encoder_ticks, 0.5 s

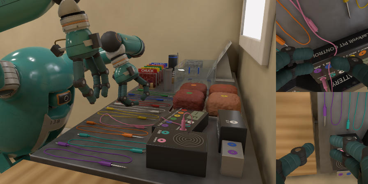R joints 143 91 -84 94 109 -98 -56, 527 -332 205, 21 7 -98, -4 100 6, 22, tips 0 -20 146, 12 19 147, -12 19 147. L joints 131 33 -71 93 78 -99 -36, 535 -54 100, 43 6 -90, 48 83 28, 22, tips 0 20 130, 12 -19 130, -12 -19 131. Torso joints 348. Base. Camera 803 -780 346, -34 90 -26, 94 35 -1
3673,3084,1092,3115,3293,930,1408,22,0,-20,146,12,19,147,-12,19,147,3536,2425,1243,3109,2941,921,1640,22,0,20,130,12,-19,130,-12,-19,131,348,0,0,2048

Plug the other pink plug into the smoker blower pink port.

3671,3084,1091,3117,3293,932,1408,22,0,-20,146,12,19,147,-12,19,147,3436,2421,1299,3021,3037,942,1831,22,0,20,130,12,-19,130,-12,-19,131,349,0,0,2048
